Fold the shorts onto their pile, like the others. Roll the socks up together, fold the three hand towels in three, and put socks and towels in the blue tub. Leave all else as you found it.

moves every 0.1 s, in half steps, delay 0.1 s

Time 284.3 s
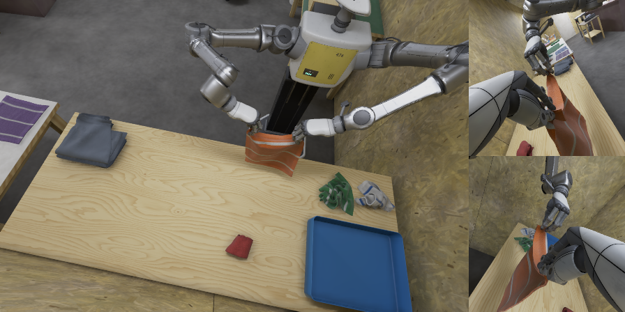C565 R536687366526597496590475464000t519549632i526555636m507560635r488551632e477659457 L583687358474596504596526505000t518454633i526442635m505443636r489448631e693605384

Rt505537477 Lt506459475
Rt505537477 Lt506459475
Rt505537477 Lt506459475
Rt505537477 Lt506459475
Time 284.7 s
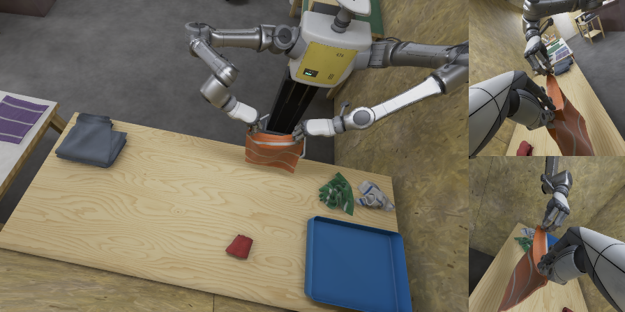C565 R536687366526597496590475464000t519549632i526555636m507560635r488551632e477659457 L582687358474596504596526505000t518454633i526442635m505443636r489448631e693605384

Rt505537477 Lt506459475
Rt505537477 Lt506459475
Rt505537477 Lt506459475
Rt505537477 Lt506459475
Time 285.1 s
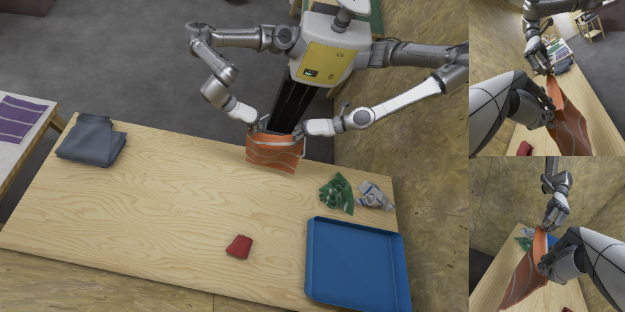C565 R536687366526597496590475464000t519549632i526555636m507560635r488551632e477659457 L583687358474596504596526505000t518454633i526442635m505443636r489448631e693605384

Rt505537477 Lt506459475
Rt505537477 Lt506459475
Rt505537477 Lt506459475
Rt505537477 Lt506459475
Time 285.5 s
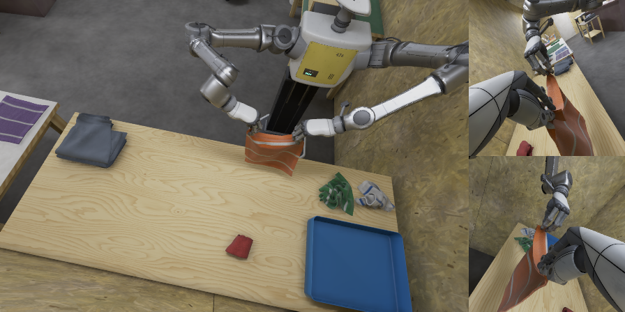C565 R536687366526597496590475464000t519549632i526555636m507560635r488551632e477659457 L583687358474596504596526505000t518454633i526442635m505443636r489448631e693605384

Rt505537477 Lt506459475
Rt505537477 Lt506459475
Rt505537477 Lt506459475
Rt505537477 Lt506459475
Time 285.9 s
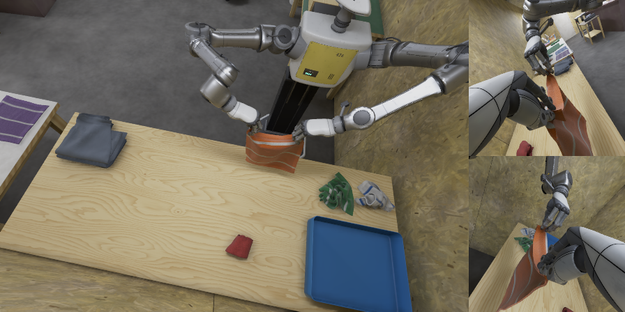C565 R536687366526597496590475464000t519549632i526555636m507560635r488551632e477659457 L583687358474596504596526505000t518454633i526442635m505443636r489448631e693605384

Rt505537477 Lt506459475
Rt505537477 Lt506459475
Rt505537477 Lt506459475
Rt505537477 Lt506459475
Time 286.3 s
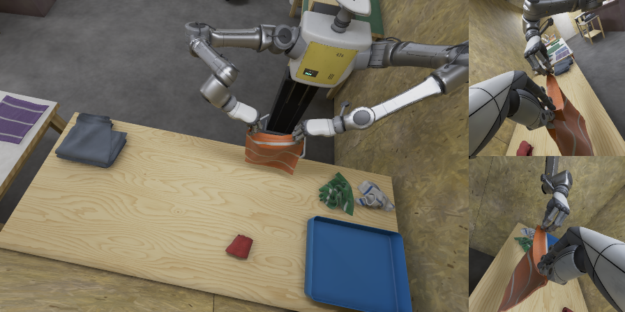C565 R536687366526597496590475464000t519549632i526555636m507560635r488551632e477659457 L583687358474596504596526505000t518454633i526442635m505443636r489448631e693605384

Rt505537477 Lt506459475
Rt505537477 Lt506459475
Rt505537477 Lt506459475
Rt505537477 Lt506459475
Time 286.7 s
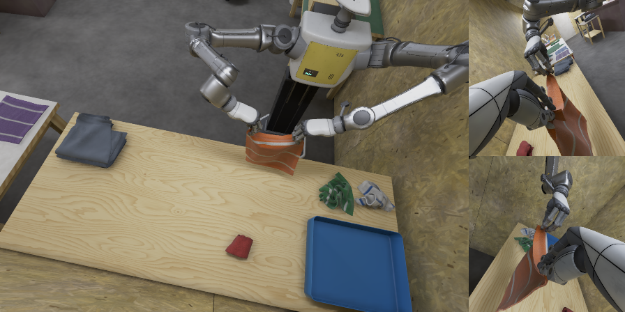C565 R536687366526597496590475464000t519549632i526555636m507560635r488551632e477659457 L583687358474596504596526505000t518454633i526442635m505443636r489448631e693605384

Rt505537477 Lt506459475
Rt505537477 Lt506459475
Rt505537477 Lt506459475
Rt505537477 Lt506459475
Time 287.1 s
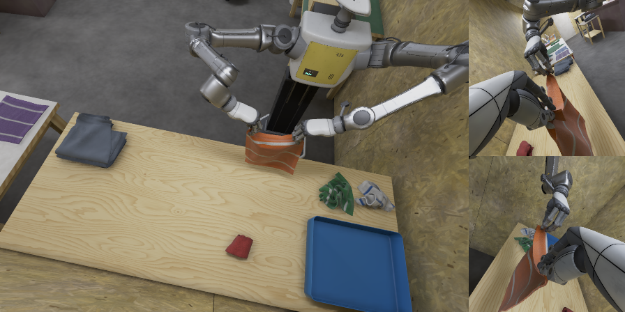C565 R536687366526597496590475464000t519549632i526555636m507560635r488551632e477659457 L583687358474596504596526505000t518454633i526442635m505443636r489448631e693605384

Rt505537477 Lt506459475
Rt505537477 Lt506459475
Rt505537477 Lt506459475
Rt505537477 Lt506459475
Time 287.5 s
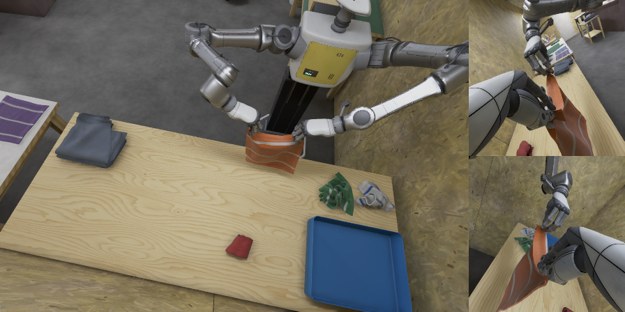C565 R536687366526597496590475464000t519549632i526555636m507560635r488551632e477659457 L583687358474596504596526505000t518454633i526442635m505443636r489448631e693605384

Rt505537477 Lt506459475
Rt505537477 Lt506459475
Rt505537477 Lt506459475
Rt505537477 Lt506459475
Rt505537477 Lt506459475 B500498500
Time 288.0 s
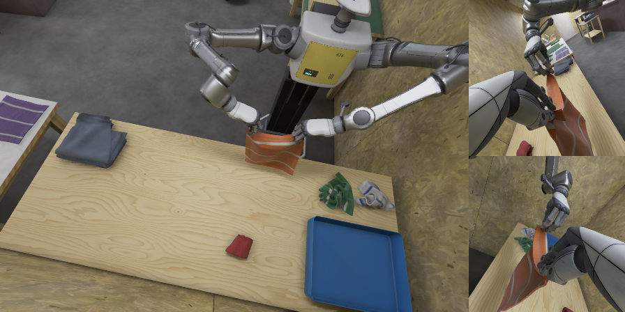C565 R536687366526597496590475464000t519549632i526555636m507560635r488551632e477659457 L583687358474596504596526505000t518454633i526442635m505443636r489448631e693605384

Rt505537477 Lt506459475 B502493500
Rt505537477 Lt506459475 B504487500
Rt505537477 Lt506459475 B506481500
Rt505537477 Lt506459475 B507474500
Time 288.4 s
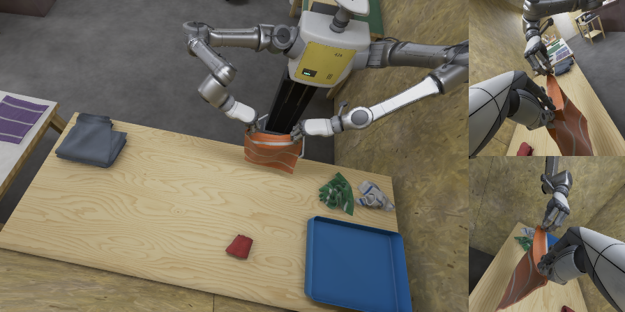C565 R533687366525597495590475464000t519549632i526555636m507560635r488551632e475659457 L579687358473596504596526505000t518454633i526442635m505443636r489448631e690605384

Rt505537477 Lt506459475 B509468501
Rt505537477 Lt506459475 B511463501
Rt505537477 Lt506459475 B512458500
Rt505537477 Lt506459475 B513453500
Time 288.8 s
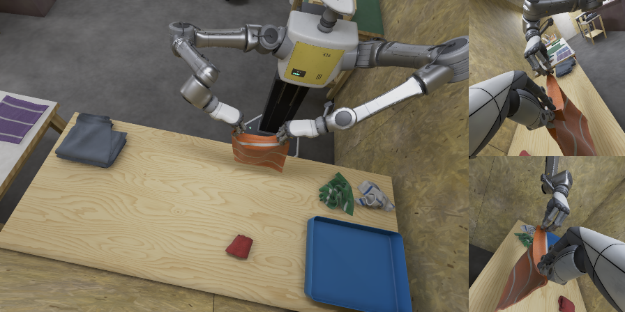C565 R518687364525597496590475464000t519549632i526555636m507560635r488551632e461659455 L564687356474596504596526505000t518454633i526442635m505443636r489448631e677605382

Rt505537477 Lt506459475 B515449501
Rt505537477 Lt506459475 B516445501
Rt505537477 Lt506459475 B517441500
Rt505537477 Lt506459475 B517439500
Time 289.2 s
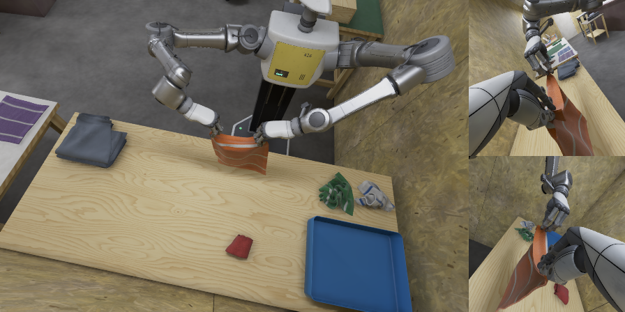C565 R495687361525597496590475464000t519549632i526555636m507560635r488551632e439659453 L542687354474596504596526505000t518454633i526442635m505443636r489448631e655605380

Rt505537477 Lt506459475 B518437501
Rt505537477 Lt506459475 B519434501
Rt505537477 Lt506459475 B520433501
Rt505537477 Lt506459475 B519433500
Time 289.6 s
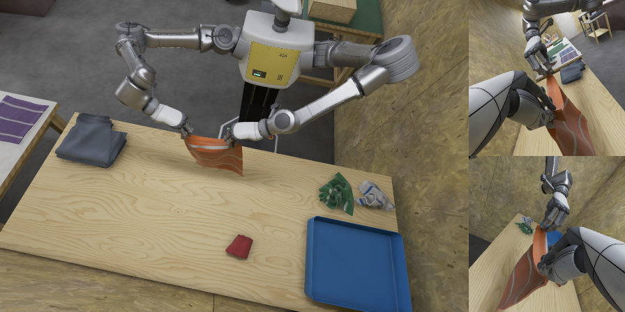C565 R467687358525597496590475464000t519549632i526555636m507560635r488551632e411659450 L513687351474596504596526506000t518454633i526442635m505443636r489448631e627605377

Rt505537477 Lt506459475 B519434500
Rt505537477 Lt506459475 B519434501
Rt505537477 Lt506459475 B519435501
Rt505537477 Lt506459475 B518437500
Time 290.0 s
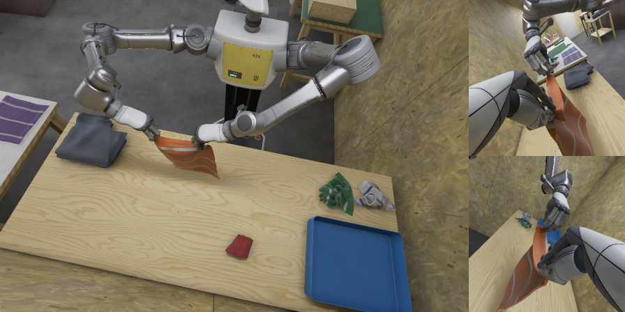C565 R438687355526597496590475464000t519549632i526555636m507560635r488551632e382659446 L484687347474596504596526506000t518454633i526442635m505443636r489448631e598605374

Rt505537477 Lt506459475 B517439500
Rt505537477 Lt506459475 B516443501
Rt505537477 Lt506459475 B516446501
Rt505537477 Lt506459475 B515450500
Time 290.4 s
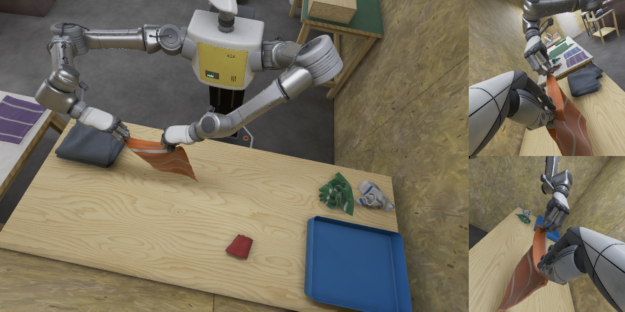C565 R411687352526597496590474464000t519549632i526555636m507560635r488551632e355659443 L458687344474596504596526506000t518454633i526442635m505443636r489448631e571605371

Rt505537477 Lt506459475 B513455500
Rt505537477 Lt506459475 B511460501
Rt505537477 Lt506459475 B510465501
R506496504t505537477 Lt506459475 B509470500
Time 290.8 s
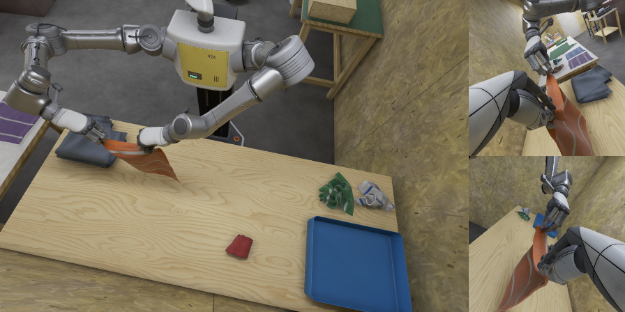C565 R392687349526597496590474465000t519549632i526555636m507560635r488551632e335659440 L439687342474596504596526506000t518454633i526442635m505443636r489448631e551605369

Rt505537477 Lt506459475 B507477500
Rt505537477 Lt506459475 B505483500
Rt505537477 Lt506459475 B503489500
Rt505537477 Lt506459475
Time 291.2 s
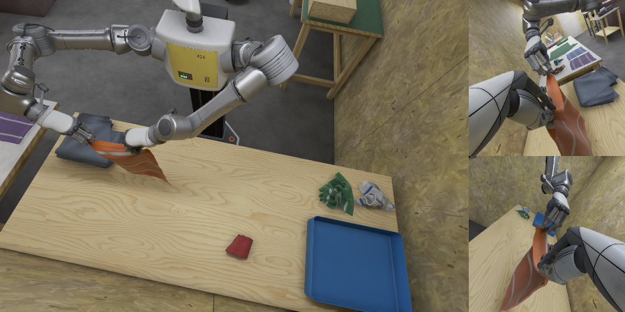C565 R383687348526597496590474465000t519549632i526555636m507560635r488551632e324659439 L429687341474596504596526506000t518454633i526442635m505443636r489448631e541605368

Rt505537477 Lt506459475
Rt505537477 Lt506459475
Rt505537477 Lt506459475
Rt505537477 Lt506459475
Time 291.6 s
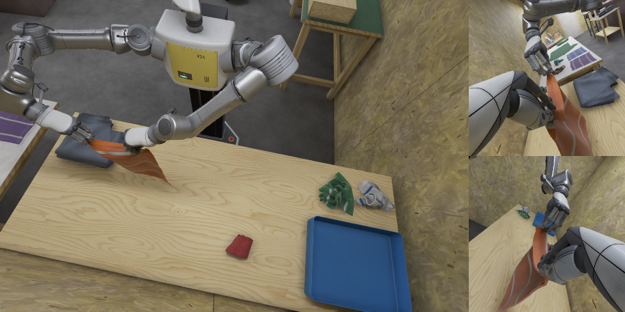C565 R383687348525597496590475465000t519549632i526555636m507560635r488551632e323659439 L429687341474596504596526506000t518454633i526442635m505443636r489448631e539605368

Rt505537477 Lt506459475
Rt505537477 Lt506459475
Rt505537477 Lt506459475
Rt505537477 L505498502t506459475
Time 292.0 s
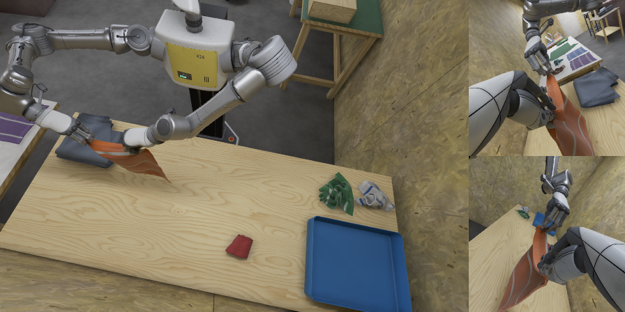C565 R382687348526597496590475465000t519549632i526555636m507560635r488551632e323659439 L429687341474596504596526506000t518454633i526442635m505443636r489448631e539605367

Rt505537477 Lt506459475
Rt505537477 Lt506459475
Rt505537477 Lt506459475
Rt505537477 Lt506459475
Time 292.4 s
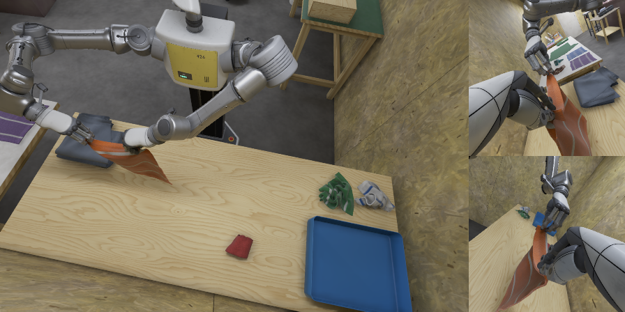C565 R382687348526597496590475465000t519549632i526555636m507560635r488551632e323659439 L429687341474596504596526506000t518454633i526442635m505443636r489448631e539605367

Rt505537477 Lt506459475
Rt505537477 Lt506459475
Rt505537477 Lt506459475
R505498511t505537477 L505498511t506459475
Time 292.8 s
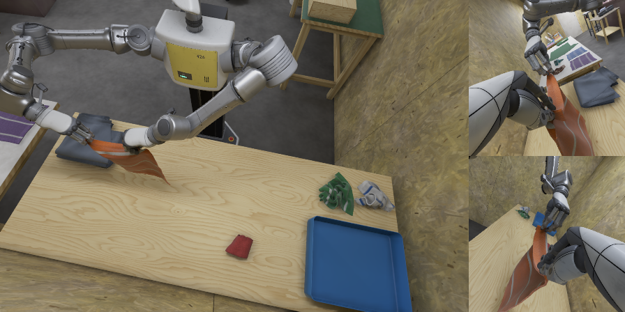C565 R383687348526597496590475465000t519549632i526555636m507560635r488551632e323659439 L429687341474596504596526506000t518454633i526442635m505443636r489448631e539605367

R511500524t505537477 L511498524t506459475
R517500541t505537477 L517500541t506459475
R522502556t505537477 L522502556t506459475
R526504565t505537477 L525504563t506459475
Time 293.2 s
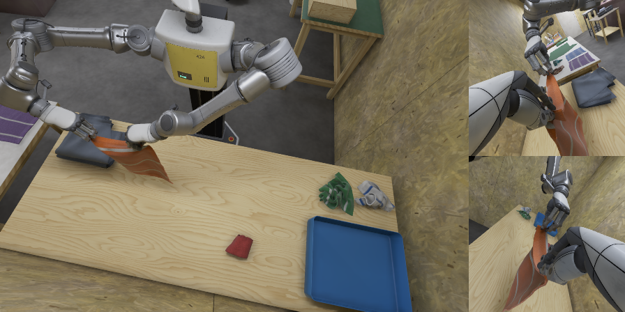C565 R385688356525597496590475465000t519549632i526555636m507560635r488551632e322656446 L431688348474596504596526506000t518454633i526442635m505443636r489448631e545607367

R526506565t505537477 L524506566500502500500t506459475
R525508563t505537477 L524510566t506459475
R526512561t505537477 L525514563t506459475
R527520558t505537477 L527520558t506459475
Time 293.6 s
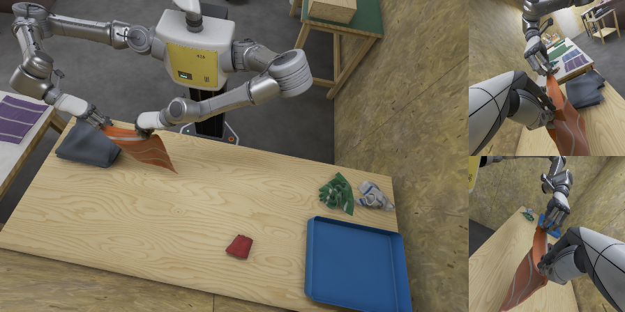C565 R389689367525597495590475464000t519549632i526555636m507560635r488551632e322652455 L436689360474596504596526505000t518454633i526442635m505443636r489448631e553612365

R528528555t505537477 L527528553t506459475
R523538544t505537477 L523540544t506459475
R519548531t505537477 L519550531t506459475
R509552505t505537477 L509552505t506459475
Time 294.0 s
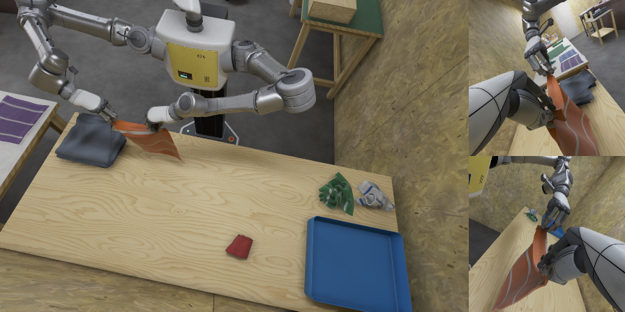C565 R394697378525597495590475464000t519549632i526555636m507560635r488551632e323646464 L441697370474596504596526506000t518454633i526442635m505443636r489448631e560623360

R498546472t505537477 L498548472t506459475
R493540452t505537477e489552448 L493542452t506459475
R492538446t505537477e491552444 L492538446t506459475
R495536447t505537477e495548447 L496536449t506459475
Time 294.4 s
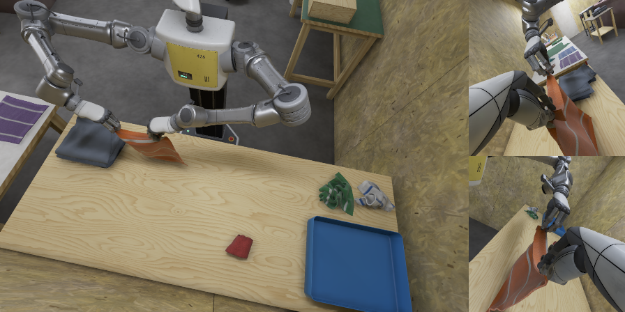C565 R394707371526596496590474465000t519549632i526555636m507560635r488551632e321653459 L440707364474596504596526505000t518454633i526442635m505443636r489448631e560634356

R496538453t505537477 L497538451500500500500t506459475
R497540455t505537477 L496542453t506459475
R494542454t505537477 L494544454t506459475
R493544452t505537477 L493544452t506459475
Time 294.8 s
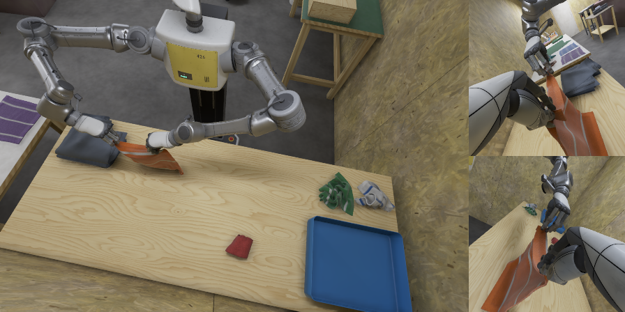C565 R392717359526596496590474465000t519549632i526555636m507560635r488551632e321665446 L438717352474597505597526505000t518454633i526442635m505443636r489448631e556640352

R493544452t505537477 L493542452t506459475
R496542453t505537477 L496542453t506459475
R496542453t505537477 L496544453t506459475
R496542453t505537477 L496542453t506459475
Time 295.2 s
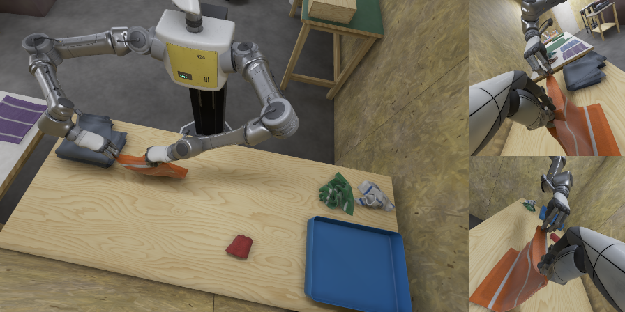C565 R390725350526596496590474465000t519549632i526555636m507560635r488551632e322672440 L436725342474597505597525505000t518454633i526442635m505443636r489448631e553645350

R494540454t505537477e516538455 L494542454497500499500t506459475
R493540452496502502500t505537477e516534459 L493542452496500500500t506459475
R494542454492500502500t505537477e517534461 L495540452492500502500t506459475
R496542453490500502500t505537477 L496542453492500502500t506459475
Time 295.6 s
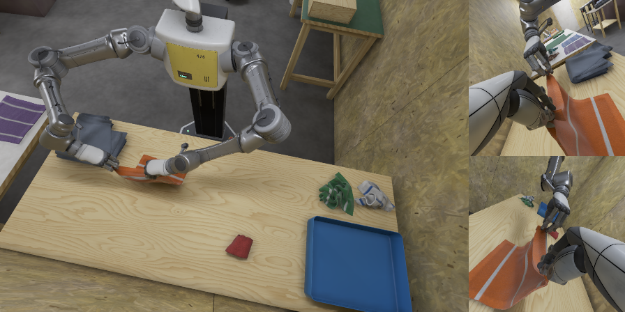C565 R389735339526596495590474465000t519549632i526555636m507560635r488551632e325680431 L435735332474597503597525504000t518454633i526442635m505443636r489448631e547650348

R496538453490500502500t505537477 L496540453490500502500t506459475
R495538452490500502500t505537477 L493540452490498502500t506459475
R493540452490502502500t505537477 L493540452490498502500t506459475
R493540452492502502500t505537477 L493538452492500502500t506459475
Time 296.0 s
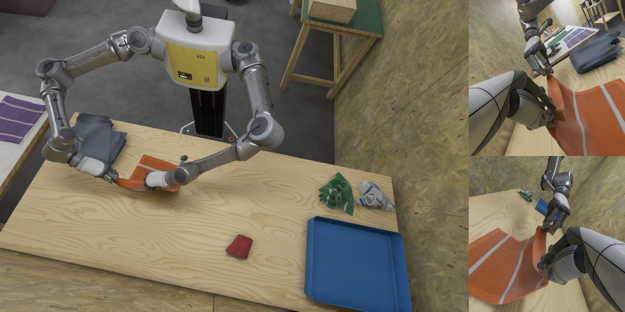C565 R387744328525596489590473467000t519550632i526555636m507560635r488551632e329688424 L433744321473596497596527503000t518454633i526442635m505443636r489448631e544659346

R493538452490500502500t505537477 L495538452490500502500t506459475
R494536450488500503500t505537477 L495538452490500502500t506459475
R496536449488500503500t505537477 L494536450487500501500t506459475
R494534450488502503500t505537477e533526458 L494534450486500502500t506459475
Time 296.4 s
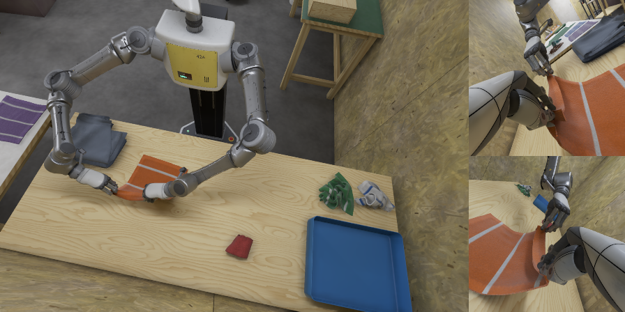C565 R385753317524595482591471469000t519550632i526555636m507560635r488551632e334696417 L431753309472596491596528501000t518454633i526442635m505443636r489448631e539667345

R494534450486502504500t505537477e534524460 L494534450486500502500t506459475
R494532450484500503500t505537477 L493536448486498502500t506459475
R494534450484500503500t505537477 L493534448484498503500t506459475
R494528454486502504500t505536477 L495528456486500504500t506459475
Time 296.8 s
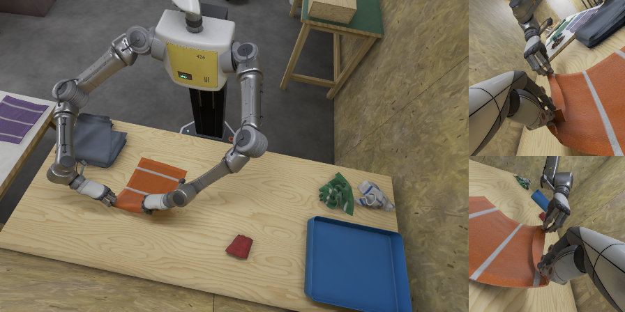C565 R383762304522593472591470472000t519550632i526555636m507560635r488551632e343703407 L429762296471594480596530498000t518454633i526442635m505443636r489448631e532679346

R496518464488502503500t505536477 L497520466488500503500t506459475
R500508480492500502500t505536477 L500510480t506459475
Rt505536477 Lt506459475
Rt505536477 Lt506459475
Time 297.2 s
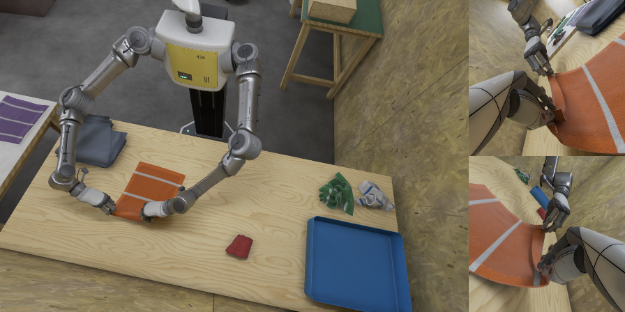C565 R382765298522592467591469473000t519550632i526555636m507560635r488551632e347706404 L428765290469592476595531496000t518454633i526442635m505443636r489448631e529684346

R502496504t505536477 L504496503498498501500t506459475
Rt505536477 Lt506459475
R503498501t505536477 Lt506459475
Rt505536477 Lt506459475
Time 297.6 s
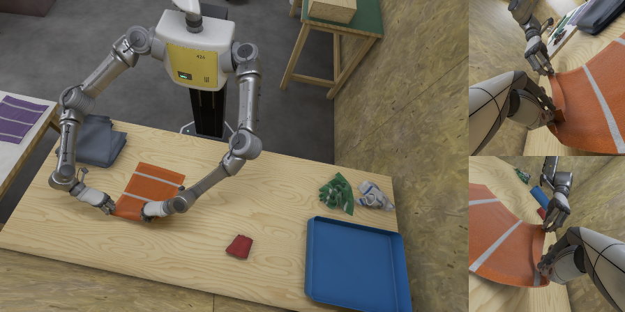C565 R382765298521592467591469473000t519550632i526555636m507560635r488551632e347706404 L428765290469592475595531497000t518454633i526442635m505443636r489448631e530685346

Rt505536477 Lt506459475
Rt505536477 L502498504t506459475
R503496505t505536477 L503496505500502500500t506459475
R506492513503504501500t505536477 L505494511504504498500t506459475
R511490524509506500500t505536477 L511492519508504498500t506459475
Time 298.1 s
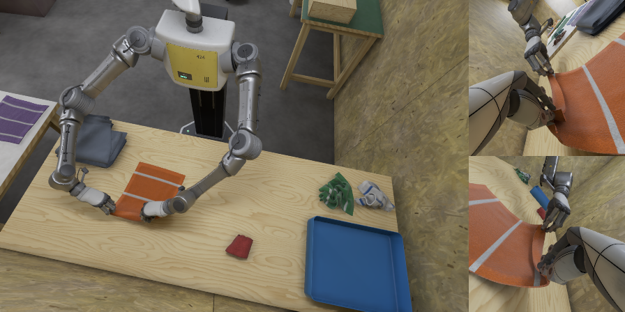C565 R382765298521592467591469473000t519550632i526555636m507560635r488551632e347706404 L428764291469592475595531496000t518454633i526442635m505443636r489448631e530685346

R518490538513508499500t505536477 L515492528512506497500t506459475
R520494548514508498500t505536477e476486520 L518494534516508497500t506459475
R519500551516508497500t505537477 L517498536516510497500t506459475
R520504548515508495500t505537477 L517506536516510497500t506459475
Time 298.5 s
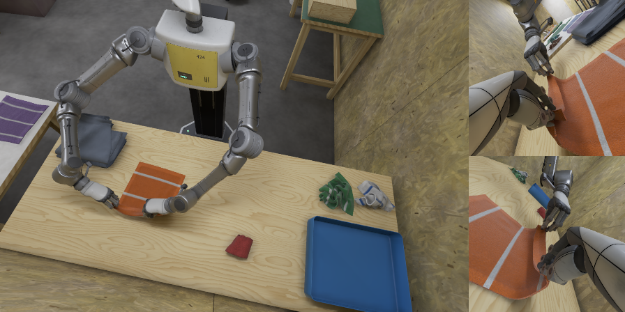C565 R385764307520595475589472465000t519550632i526555636m507560635r488551632e342703409 L431764297470594486595529494000t518454633i526442635m505443636r489448631e529679346

R520512548515508495500t505537477 L517514532515508495500t506459475
R519516546514508496500t505537477 L515518533515508495500t506459475
R517524545514506496500t505537477 L514522533514508496500t506459475
R517528541512506497500t505537477 L513528532512506497500t506459475
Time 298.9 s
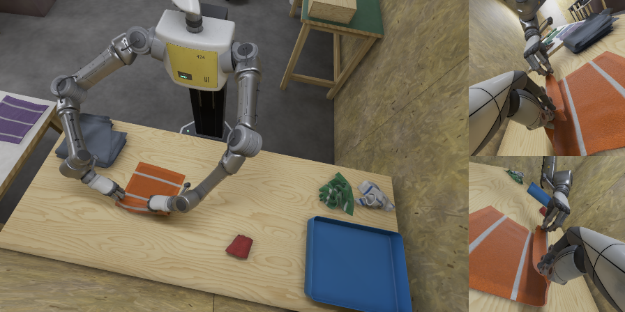C565 R389767317522596484586473456000t519550632i526555636m507560635r488551632e337702415 L434767304473596498596527491000t518454633i526442635m505443636r489448631e528676345

R515534537512504497500t505537477e499506507 L513534527512504497500t506459475
R512534530509504496500t505537477e502510504 L512536525510504498500t506459475
R508528521507502497500t505537477e505514502 L509530518508504498500t506459475
R507520514504502500500t505537477e507516501 L507522514t506459475
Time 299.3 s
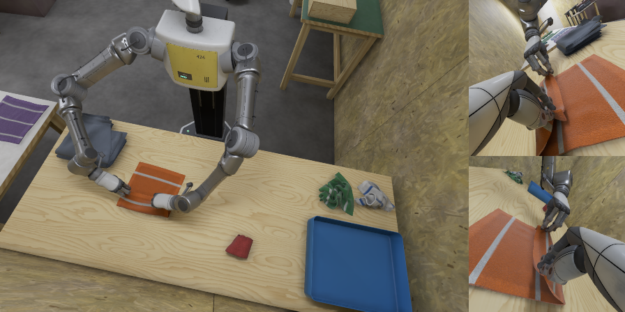C565 R391775324524597490584474451000t519550632i526555636m507560635r488551632e336703418 L436775310475597506596526490000t518454633i526442635m505443636r489448631e526679346

R504510509t505537477e505510497 L503508507502502499500t506459475
R504500505500500500500t505537477e505504496 Lt506459475
Rt505537477 Lt506459475
Rt505537477 L502498504t506459475
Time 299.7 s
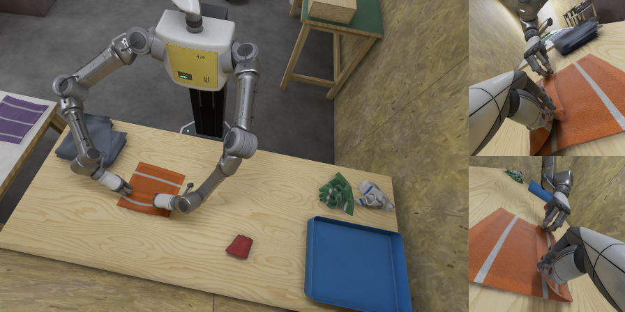C565 R392777325524597491583475451000t519550632i526555636m507560635r488551632e336705419 L436777311475597508596525489000t518454633i526442635m505443636r489448631e524681346

Rt505537477 Lt506459475
Rt505537477 Lt506459475
Rt505537477 Lt506459475
Rt505537477 Lt506459475
Rt505537477 Lt506459475
Rt505537477 Lt506459475
Rt505537477 Lt506459475
Rt505537477 Lt506459475
R503498505501502502500t505537477 L503498505499500498500t506459475
R503500512t505537477 L503500507t506459475
R504500518502504504500t505537477 L506500508498504496500t506459475
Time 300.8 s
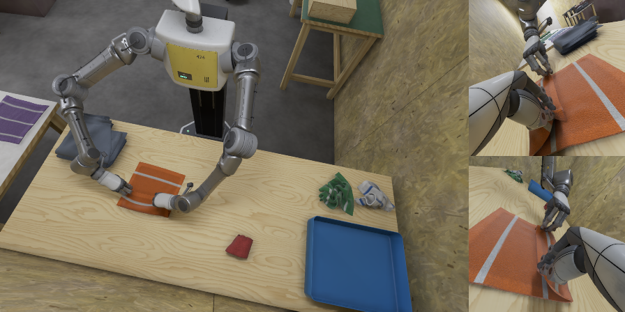C565 R392777325524597492583475450000t519550632i526555636m507560635r488551632e336704419 L436777311476597508596524489000t518454633i526442635m505443636r489448631e524681346

R505502524503508505500t505537477 L508500512497506495500t506459475
R506504526504508509500t505537477 L506504513496506491500t506459475
R506510526505506511500t505537477 L506510513497506488500t506459475
R509510520503506512500t505537477 L503510512497506488500t506459475
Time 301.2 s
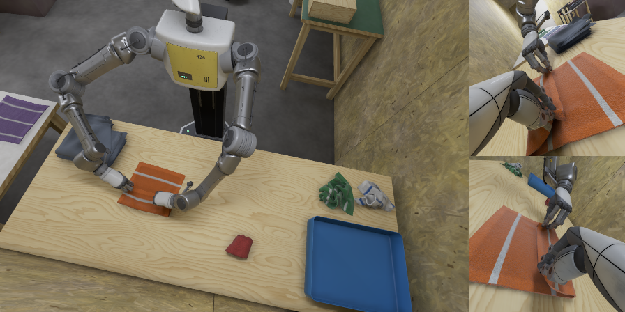C565 R392778330518598493582481446000t519550632i526555636m507560635r488551632e334702422 L437778313482598506597519485000t518454633i526442635m505443636r489448631e523679346

R508510512502504510500t505537477 L503508507496504491500t506459475e480506500
R505504506t505537477 L503506505497502495500t506459475e490510502
Rt505537477 Lt506459475
Rt505537477 Lt506459475
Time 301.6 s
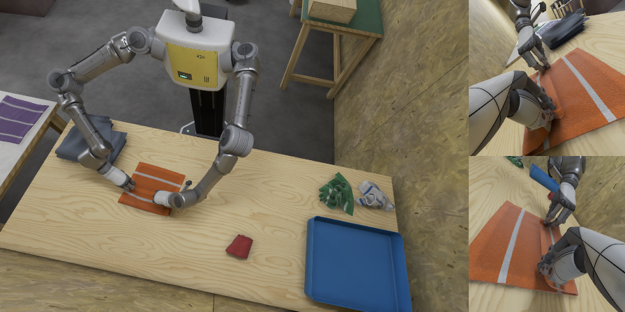C565 R393780332513599494581486444000t519550632i526555636m507560635r488551632e333700422 L437780314487599505598513482000t518454633i526442635m505443636r489448631e520678346

R504498503t505537477 Lt506459475
Rt505536477 Lt506459475
Rt503528483i494482490m499491495r500505500 Lt504468482i495518491m501509494r500496501
R501498502501502502500t498502497i498502498m500506499r500519501 Lt499495496i498498498m502492499r500486502
Rt495475502i500523501m500519501r500529500 L504498500t496522501i500480500m501482500r500475501
R500496504501500502500t494467503i500525501m500518501r500523500 L504498500499502498500t495530501i502478500m500478500r500474500
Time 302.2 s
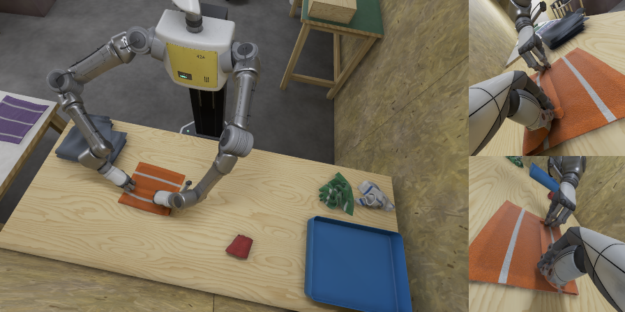C565 R393780332513599495581487443000t519550631i526558635m506562634r488562632e333699422 L437780314487599505598513482000t518453632i524437635m506439635r489440632e520678346

R500496504t495468502i500523500m500520501r500511499 L505496502t495532501i501477500m500479500r500483499
R499496503501500502500t498485500i498511499m500510500r500508499 L505496502t498514500i500490500m500488500r500490499
Rt499496499m500505500 Li500498500
R502498504501500502500t500501500 L505498502499500498500t500498500m500499500
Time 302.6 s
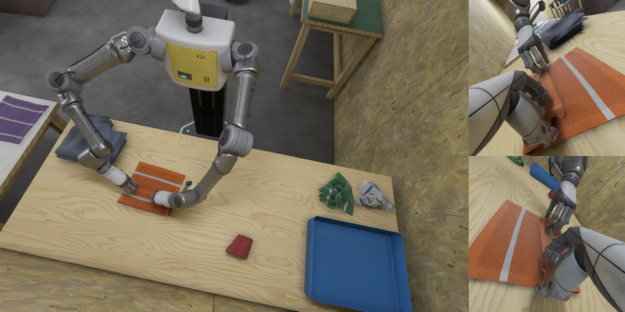C565 R392780333512599495581488443051t513517634i525583635m506584635r488583631e333699422 L438780313488599505598512482052t513484634i525415635m506416635r489416631e520678346

Le498510501
Lt500499500
L503498501
hold
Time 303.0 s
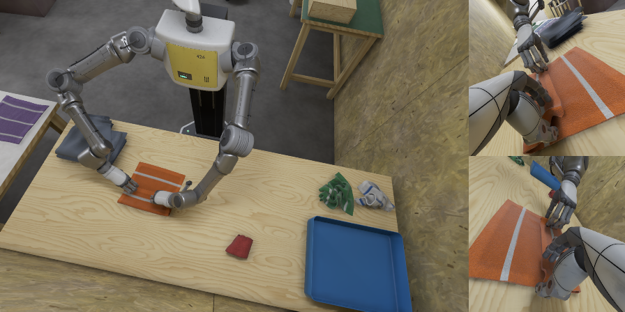C565 R392780333511599496581488443050t513518634i524583635m506584635r488585631e333699422 L438780313489599505598511482050t513482634i525416635m506416635r489415631e521678346

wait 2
R504484503 L504486505
R503470505498498501500 L506472508500498500500
R502458510496494502500 L511458515498496501500
R504454518495494503500 L518454525495494503500
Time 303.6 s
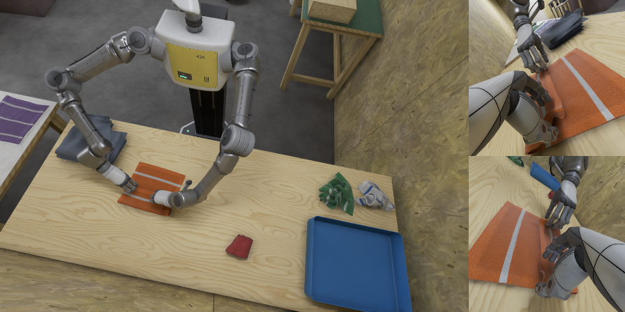C565 R392777333511599495582488443050t513518634i524583635m506584635r488585631e332697422 L439777314489599505598511482050t513482634i525416635m506416635r489415631e522675346

R509460529487494506500e483474521 L523462540487492506500
R516470539482492509500e481478531 L525472552481492507500
R520480548480492509500e484490536 L524480560481494507500
R522484552483494506500 L523482562483494506500
